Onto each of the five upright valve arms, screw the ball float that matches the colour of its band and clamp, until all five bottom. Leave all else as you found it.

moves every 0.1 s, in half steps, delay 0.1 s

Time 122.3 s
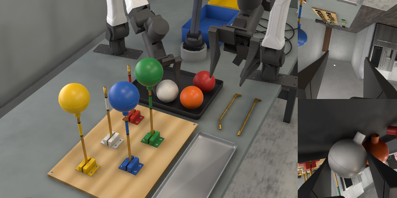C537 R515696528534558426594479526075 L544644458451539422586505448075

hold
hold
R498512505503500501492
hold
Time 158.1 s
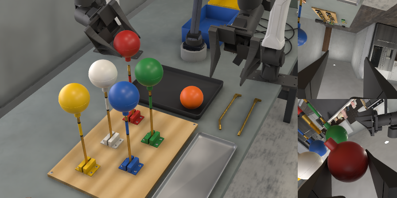C537 R486637505567494426566461564074 L544643458451539422586505449075

hold
R501504497
R500502496500500500500
R499504494
R499508494502498499500
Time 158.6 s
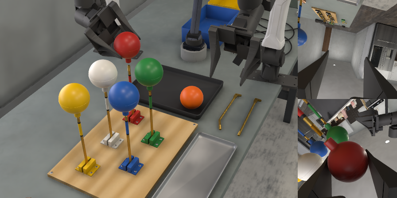C537 R486637505567493426566460564074 L544643458451539422586505449075

R502518495502498499500
R503524496502498499500
R500524500502500499500
R501524502
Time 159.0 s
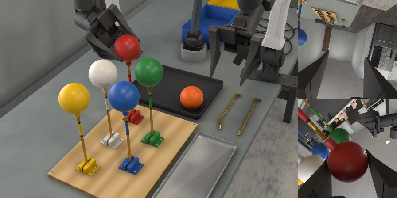C537 R486640504568494427566460564074 L544643458451539422586505449075

R500526500506500499500
R503526501508498498500
R500528500
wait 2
R503524501509512500500
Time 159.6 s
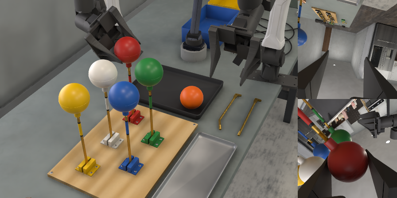C537 R486641504568494427566459564074 L544643458451539422586505449075

R503522501508524498500
R500518500506536499500
R499512498504538498500
R498498496499536498500
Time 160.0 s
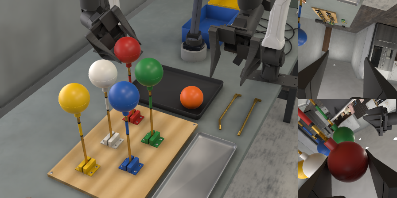C537 R486640504557493418573459554074 L544643458451539422586505449075

R496484496494534496500
R498470496489526496500
R499458498486518498500
R500458500484512499500
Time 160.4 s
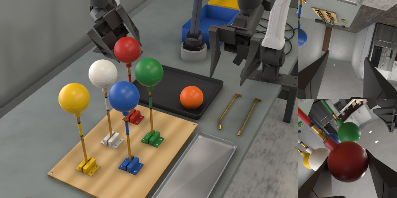C537 R486639503542491410580457541074 L544643458451539422586505449075

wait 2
R495484498492504502510
R488506495499506503500
R491514487497506513500
R498516479495506525500
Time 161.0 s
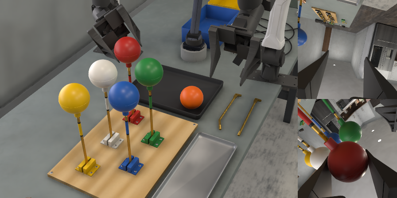C537 R485639503539492408582457538074 L544643458451539422586505449075

R500514469488508539500
R500512464488510542500
R497512468488510542500
R495510476488510542500
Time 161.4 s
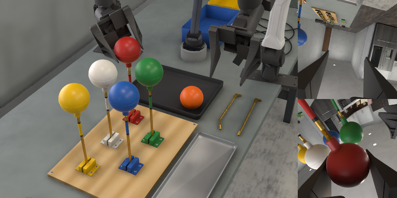C537 R486639500538491408588473539075 L544643458451539422586505449075

R494506487488508538500
R493502495491508531500
R492502497495506521500
hold
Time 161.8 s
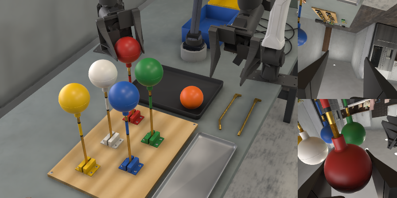C537 R486638498538491408592497538075 L544643458451539422586505449075

hold
R504502509504496503500
R513504521503490501500
R518502554503482501500
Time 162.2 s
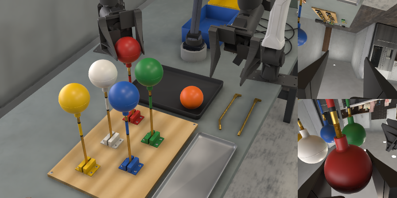C537 R486638498538491408592500538075 L544643458451539422586505449075

R514500580503480501500
R499502570503488501500
R491500531500500500500
R486498476496510502500
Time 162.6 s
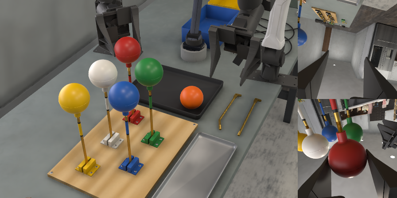C537 R484639505540493409592500540075 L544643458451539422586505449075

R478498435496520502500
R488498414
R498498420496512502500
R504498469498502501500
